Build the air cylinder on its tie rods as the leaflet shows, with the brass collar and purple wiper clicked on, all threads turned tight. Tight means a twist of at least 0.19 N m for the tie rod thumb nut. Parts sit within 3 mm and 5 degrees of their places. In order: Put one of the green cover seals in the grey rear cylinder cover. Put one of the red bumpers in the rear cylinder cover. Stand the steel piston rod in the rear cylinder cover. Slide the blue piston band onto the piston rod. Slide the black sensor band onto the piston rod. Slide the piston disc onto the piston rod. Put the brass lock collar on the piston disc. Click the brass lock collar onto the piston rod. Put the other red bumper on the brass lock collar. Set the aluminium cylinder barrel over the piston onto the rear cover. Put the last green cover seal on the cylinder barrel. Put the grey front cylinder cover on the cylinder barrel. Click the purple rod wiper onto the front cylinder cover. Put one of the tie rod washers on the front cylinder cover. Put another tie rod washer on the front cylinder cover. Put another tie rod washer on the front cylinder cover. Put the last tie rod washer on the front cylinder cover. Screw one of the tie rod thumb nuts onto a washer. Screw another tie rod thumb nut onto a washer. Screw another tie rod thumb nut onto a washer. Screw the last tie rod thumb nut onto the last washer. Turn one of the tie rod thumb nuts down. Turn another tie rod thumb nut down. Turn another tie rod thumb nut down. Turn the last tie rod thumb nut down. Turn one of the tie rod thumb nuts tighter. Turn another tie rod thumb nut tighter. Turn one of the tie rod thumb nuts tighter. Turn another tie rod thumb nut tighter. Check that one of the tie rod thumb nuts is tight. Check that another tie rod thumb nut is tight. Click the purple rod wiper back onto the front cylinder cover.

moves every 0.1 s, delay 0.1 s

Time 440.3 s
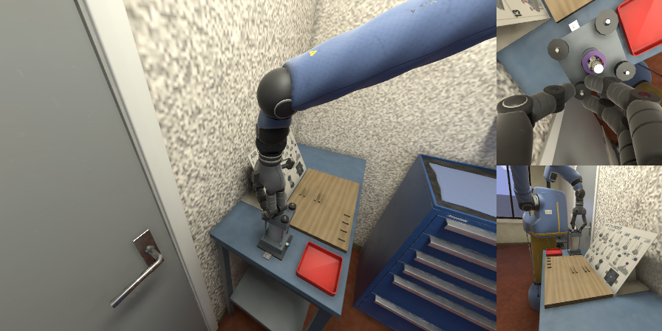C534 R518605352500600500544500410010t500483676i515516677m485515677e612470321

R497498499500532500500
R497498500500535500500e502506504
R496498500500536500500
R496498500501537500500i500479491m500473488
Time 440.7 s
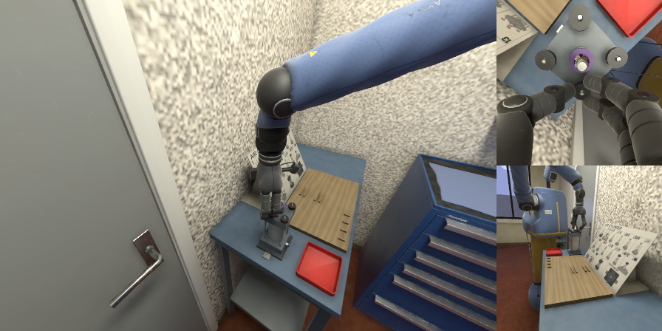C534 R518605352500600500499500400010t500484675i515514676m485518678e612473323

R495498501501537501500e505508503
R494498502501537501500e504507503
R494498502500528500500e502505503
hold
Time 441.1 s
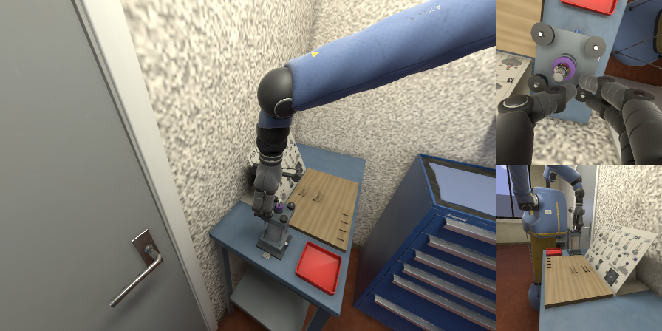C534 R518605352500600500450500413006t500485675i515507675m485520678e614475325

hold
Rt500527485i500493496m500473488
Rt500514494i500496498m500486495
Rt500499500i500501500m500499500
Rt500498500i500502500m500501500
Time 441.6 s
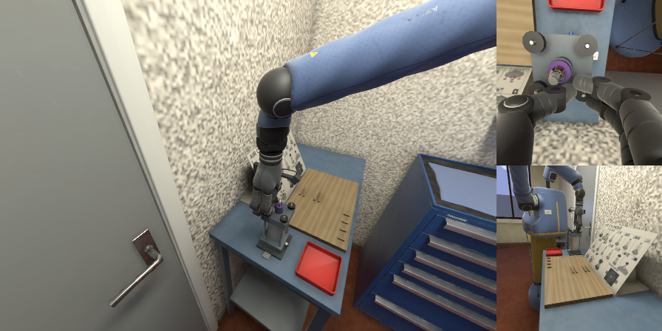C534 R519605352501600499446500416003t500485675i515501672m485520679e613475325

R492498502501501501500t500498500i500504501m500502500
Rt500497500i500506501m500503500
Rt500493500i500517504m500506500
Rt500492500i500524506m500506499
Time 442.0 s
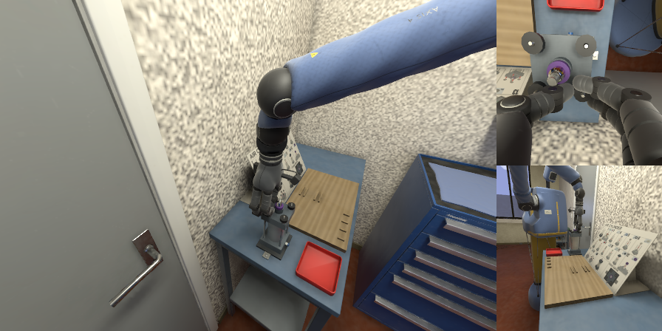C534 R519605352501600499445500417011t500480675i515502670m485524679e613475325

R492497502t500494501i500530508m500502499
Rt500496501i500534509m500499499
Rt500499501i500537509m500498500
R491497499501495501500i500540509m500498500
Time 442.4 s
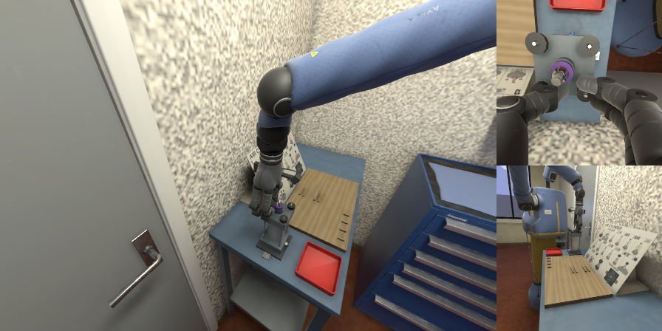C534 R519605353501600500445500416020t500474676i515507671m485527678e613475324

R492496498501486501500i500543509m500498500
R492497497500474500500i500545509m500497500
R494501498500461500500i500521505m500498500e498496497
R498499499500453500500i500487499e499493494
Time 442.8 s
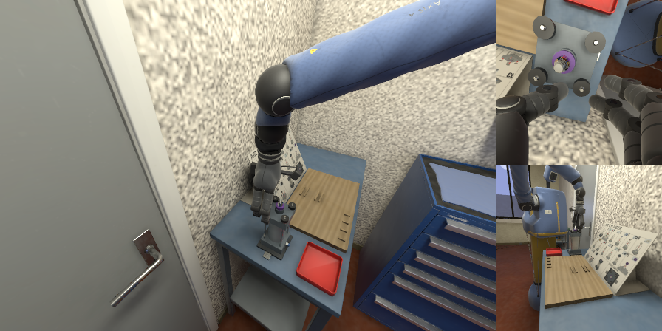C534 R518604352501600500479500402040t500474677i515549681m485524678e613473323

R501498498500451500500i500477498m500501500
R500499497500454500500i500481497m500501500e498494496
R498501498500468500500
R497502499500484500500i500496499
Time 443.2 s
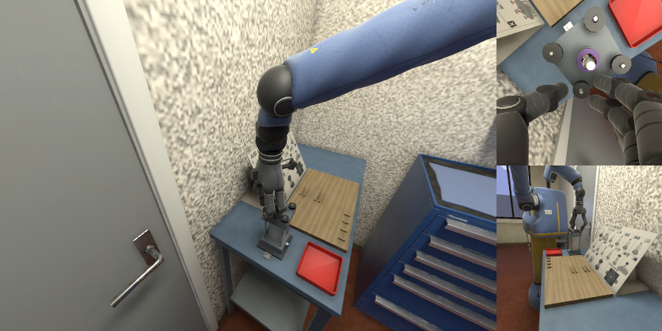C534 R518604352500600500537500407030t500474677i515527678m485525678e612470322

hold
Rt500504500i500496500m500495500
Rt500505500i500495500
Rt500505500i500495500m500495500
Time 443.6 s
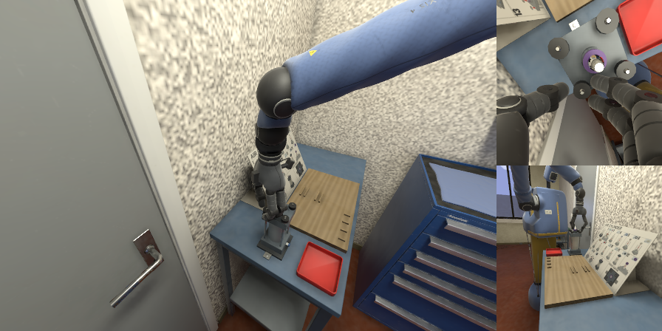C534 R518605352500600500545500411023t500477677i515523678m485522678e612470322

Rt500505500i500495500m500495500
Rt500505500i500495500m500495500
Rt500505500i500495500m500495500
Rt500499500i500500499m500494500
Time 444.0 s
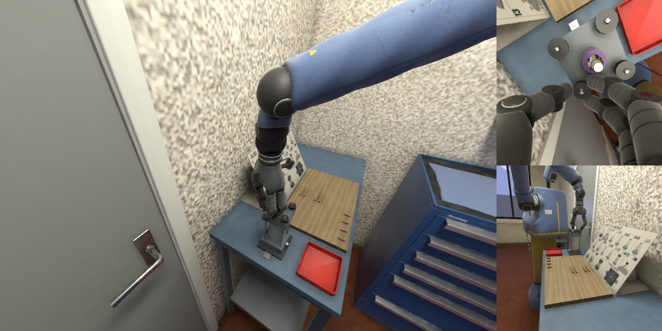C534 R518604352500600500544500410014t500481677i515519679m485516679e612470322

Rt500512495i500490496m500491496
Rt500525488i500481492m500482492
Rt500527486i500479491m500481490
R499499499500502500500t500525488i500480492m500483492
R498499499500514500500t500527486i500478491m500481491
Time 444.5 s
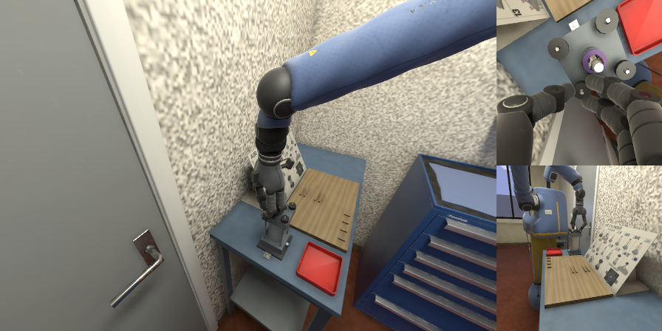C534 R518605352500600500544500410010t500483676i515517677m485514677e612470322

R498498499500527500500t500530484i500476490m500478490
R497498500500534500500t500531483i500475489m500477489e502506504
R496498500501536500500
R496498501501536500500i500477490m500475488
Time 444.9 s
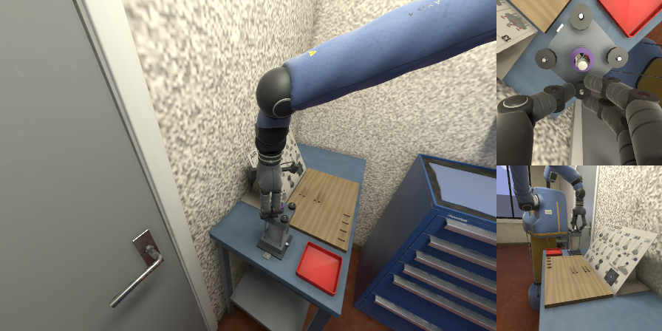C534 R518605352500600500501500400010t500483676i515515677m485516678e612472323

R496498501500537500500e504508504
R495498501500538501500e504507503
R494498502501535501500e504507503
R493498503501522500500
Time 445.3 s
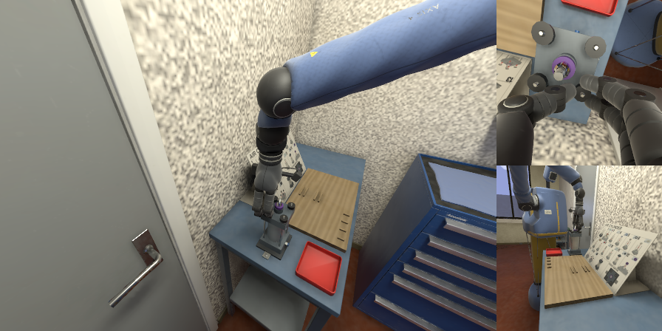C534 R518605352500600500452500412006t500485675i515508676m485519678e613475325

R492498503501509500500
hold
hold
Rt500523488i500489494m500478491
Rt500508497i500496498m500492498
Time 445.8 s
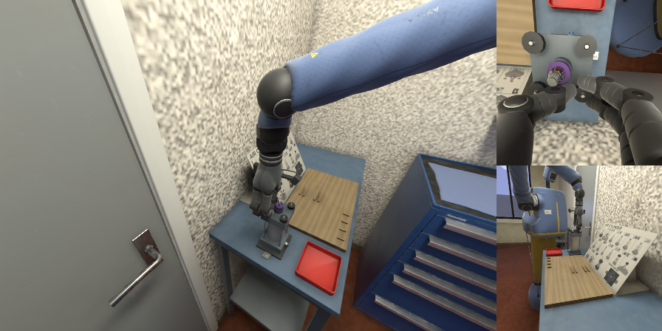C534 R518605352501600500446500416007t500484675i515507675m485520679e613475325

Rt500499500i500501500m500501500
Rt500498500i500502500m500502500
Rt500497500i500504500m500503500
Rt500497500i500505500m500503500
R491497504t500492500i500515502m500505499
Rt500490501i500519503
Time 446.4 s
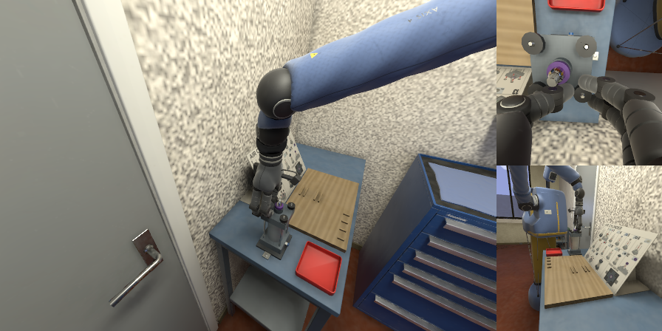C534 R519605352501600500445501416013t500481675i515509674m485524679e613475325

Rt500490501i500522504m500502499
R490497502500501501500t500492502i500524505m500499500
R491496502t500496501i500521504
R498489499t500502500i500504501
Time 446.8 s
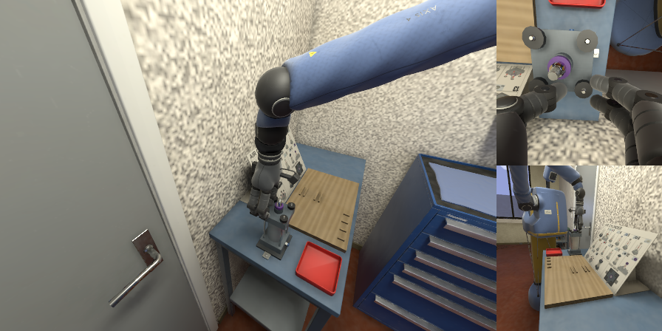C534 R517605353500600500445500416036t500470677i515531678m485526678e613475325

R503479500500502500500t500504500i500493500m500499500
R509477506501511500500t500504500i500490499
R513482515500520500500e513498491
R517491522500526500500e514504495
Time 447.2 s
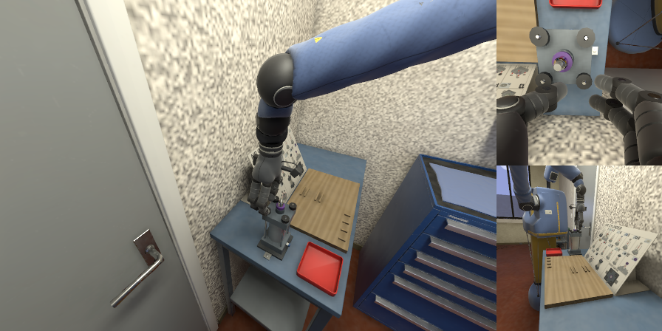C534 R520597355500600501436501423030t500473677i515527679m485525678e617472321

R517498523500527500500e513508499
R513505517500523500500
R509509511500518500500
R504507504501510499500
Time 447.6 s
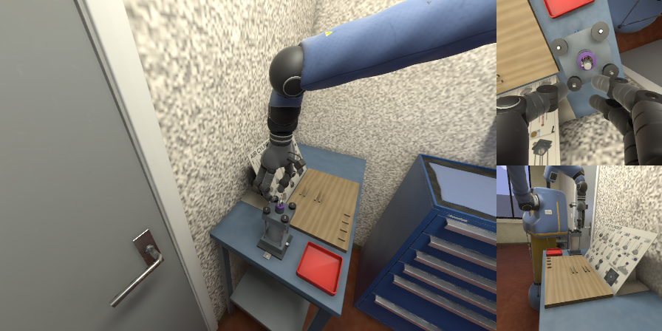C534 R526598363500600500413499450029t500474677i515525678m485525678e621476321

R500502500501504499500
hold
hold
R499504500
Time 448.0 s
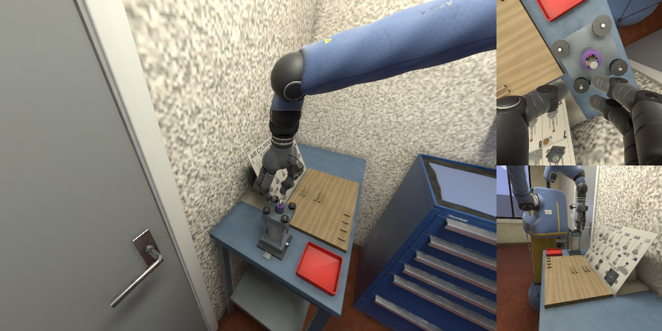C534 R527599364500600500410500456029t500474677i515525678m485525678e621477322

R499510501
R498512500
R498510499
R498506499
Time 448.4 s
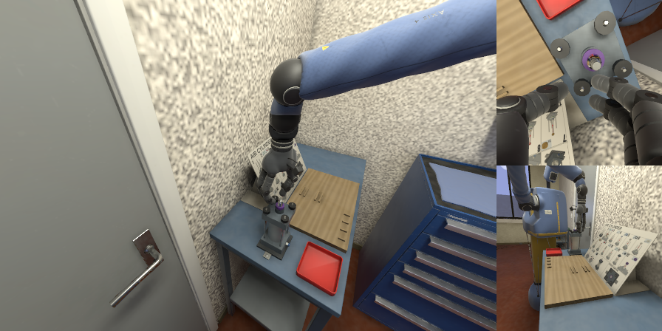C534 R527603365500600500410500456029t500474677i515525678m485525678e621479324

R499501499
hold
Rt500504500i500496500m500496500
Rt500505500i500495500m500495500
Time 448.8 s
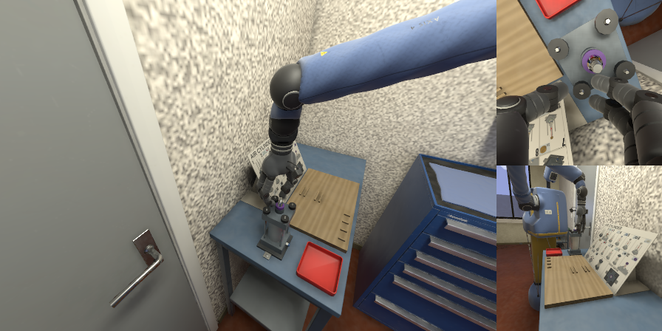C534 R527604364500600500410500456029t500474677i515525678m485525678e621480324

Rt500505500i500495500
Rt500505500i500495500m500495500
Rt500505500i500495500m500495500
Rt500505500i500495500m500495500
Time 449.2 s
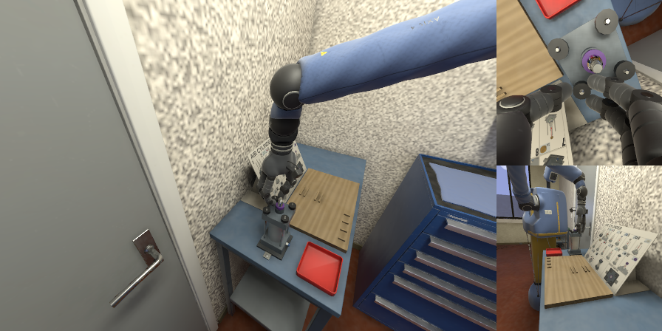C534 R527604364500600500410500456016t500480677i515519678m485519678e621480324

Rt500500499i500500499m500499500
Rt500512495i500490496m500491497
Rt500524488i500481492m500482492
Rt500533482i500474488m500475488
R498499499500502500500
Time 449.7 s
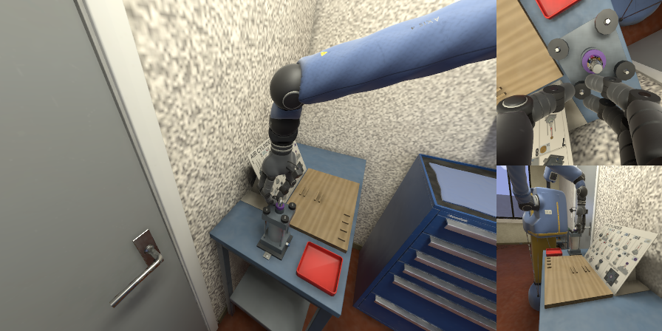C534 R527604364500600500410500456010t500484676i515516678m485516678e621480324

R498498499500514500500m500476489e502502501
R499498500500527500500i500475489
R499498501500534500500e505506502
R500498501501536500500
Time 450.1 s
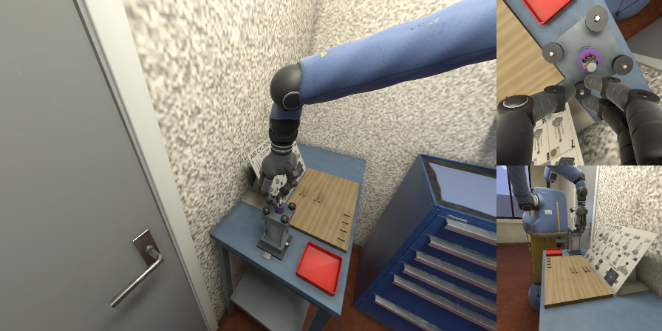C534 R527605364500600500404500474009t500484676i515515677m485516677e622481325

R500498501501537500500
R500498501500538500500e506509503
R501498501500538500500i500477489m500474488
R501498501501536500500
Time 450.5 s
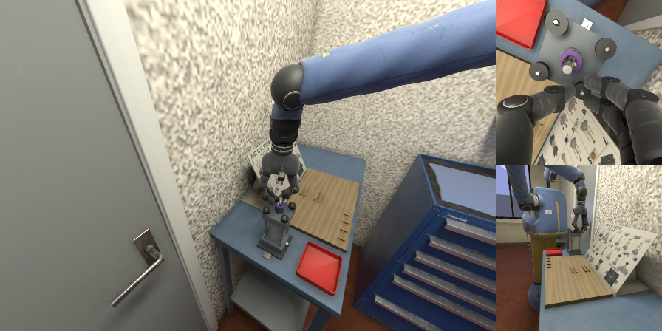C534 R528605364500600500403500524010t500484676i515515677m485517678e623484326

R501498503501524500500e505505500
hold
hold
hold
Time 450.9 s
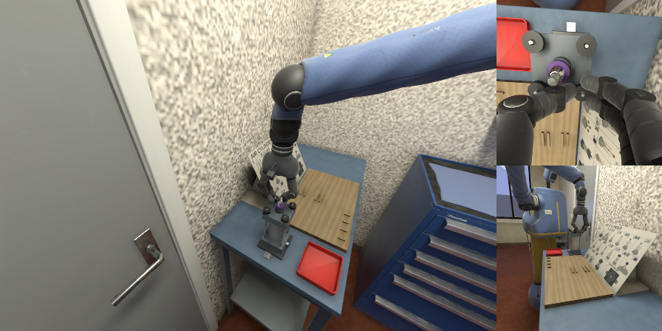C534 R528605364500600500416500554008t500485675i515511676m485519678e625486327

Rt500516493i500490496m500485495
Rt500499500i500499500m500499500
Rt500499500i500501500m500501500
Rt500498500i500503500m500502500
Rt500497499i500504499m500503499
Rt500494500i500511500m500505499
Rt500493501i500513501m500505500
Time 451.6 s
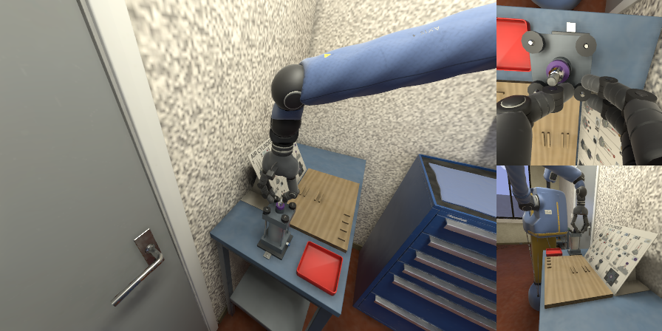C534 R528605364500600500416500554014t500481675i515512676m485522679e625486327

Ri500515502m500504500
Ri500511501m500499500
R499499498i500506501
R498497497500496500500i500499500m500498500
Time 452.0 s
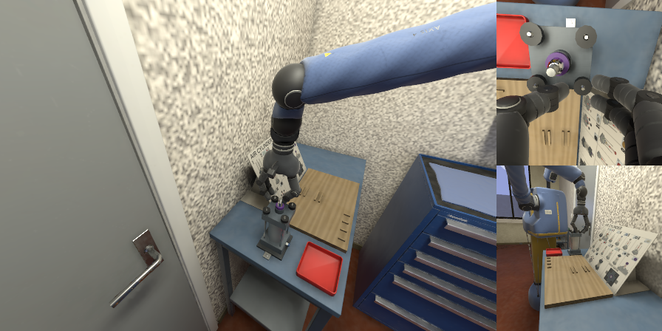C534 R528604365500600500416500555030t500475676i515527678m485527678e624485326

R497496496500487500500i500496500
R497496497500475500500e498494497
R497497499500462499500i500497500e496492497
R498498501500454499500
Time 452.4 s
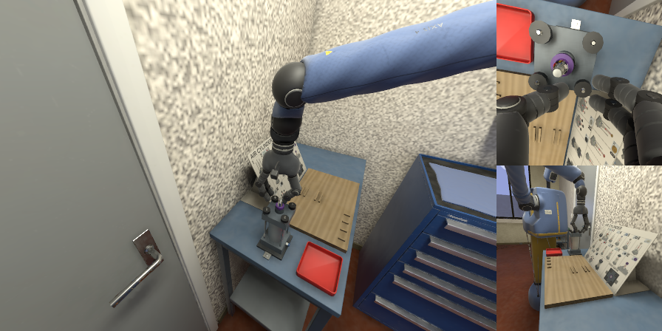C534 R528604364500600500407500538028t500474676i515526678m485525678e624484325

R498499501500451499500e497493497
R498500500500452500500
R498501499500466500500
R498502500500483500500e498498500
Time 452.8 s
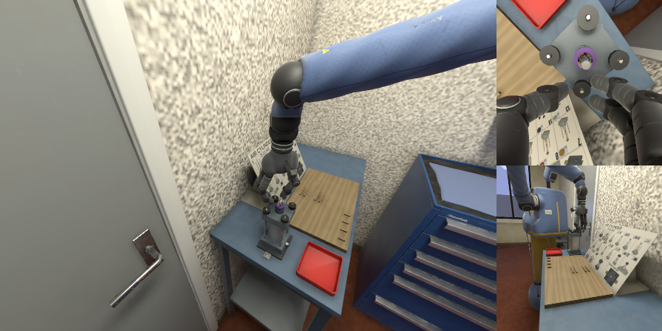C534 R527603364500600500405500470028t500474676i515524678m485525678e622480324

R498501500500494500500
Rt500503500i500497500m500497500
Rt500504500i500496500m500495500
Rt500504500i500496500m500495500
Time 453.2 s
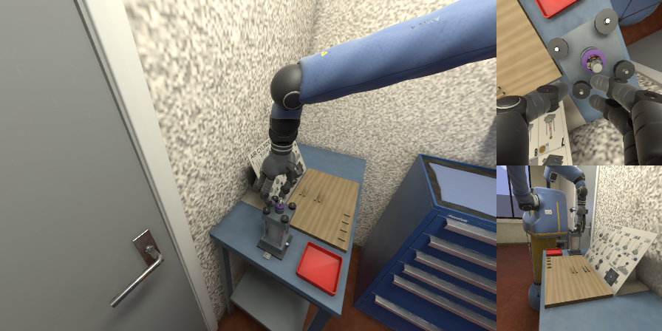C534 R527605364500600500411500455025t500476676i515523678m485523678e621480324

Rt500504500i500496500m500495500
Rt500504500i500496500m500495500
Rt500504500i500496500m500495500
Rt500504499i500497499m500497499
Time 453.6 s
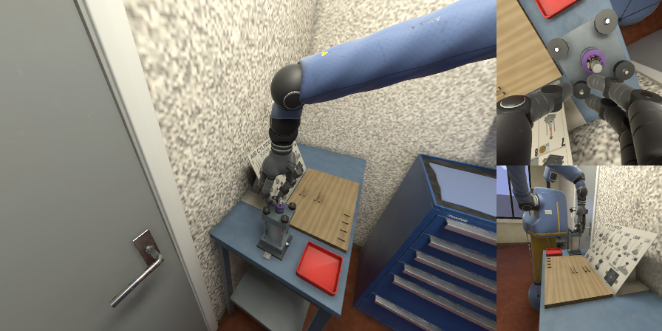C534 R527604364500600500410500455016t500480677i515519678m485518679e621480324

Rt500517493i500488495m500487495
Rt500528486i500478491m500478490
Rt500532482i500475488m500475488
R499498499500501499500t500532483i500474489m500476489
R499498499500513500500i500474488m500478490
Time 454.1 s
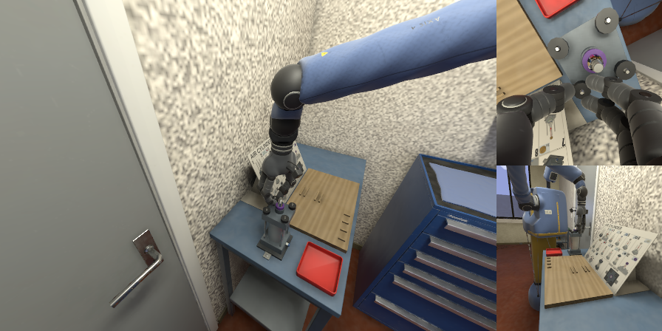C534 R527605364500600500410500456010t500483675i515518677m485513677e621480324

R499498499501527500500
R500498500501534500500
R500498500500535500500e504507503
R500498500500536500500
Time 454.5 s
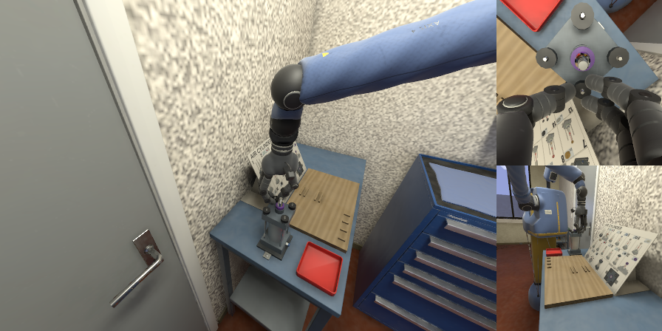C534 R527605364500600500400500498009t500484675i515516677m485515677e623483325

R500498501500537500500
R500498501500537500500t500529484i500477490m500474488e505507502
R501498502500536500500
R501499503501524500500
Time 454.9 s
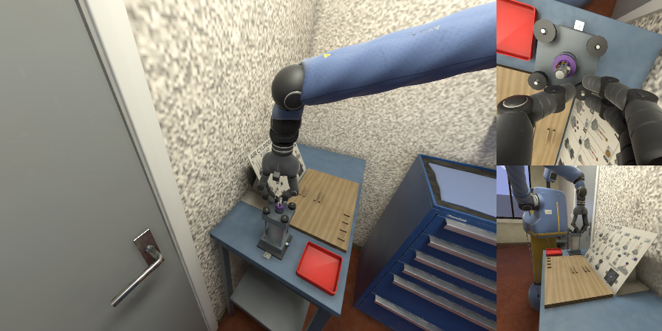C534 R528605364500600500409500542009t500484675i515512676m485519678e624485327

R502499504501511500500
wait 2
R502498505t500523488i500486493m500477491
Rt500509496i500495497m500491497
Rt500499500i500501500m500501500
